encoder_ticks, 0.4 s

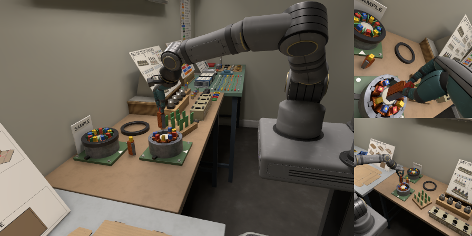R joints -80 51 -83 104 29 45 42, 512 73 1010, 0 0 -100, 70 -71 0, 2, tips 13 31 104, 13 52 105, 5 38 53. Torso joints 575. Base. Camera 222 745 1274, 30 -87 -38, -95 -31 -5
1134,2634,1107,3232,2377,2561,2521,2,13,31,104,13,52,105,5,38,53,575,0,0,2048

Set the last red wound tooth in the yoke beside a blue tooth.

1282,2717,1161,3171,2410,2587,2611,0,14,42,101,15,41,101,5,38,53,575,0,0,2048
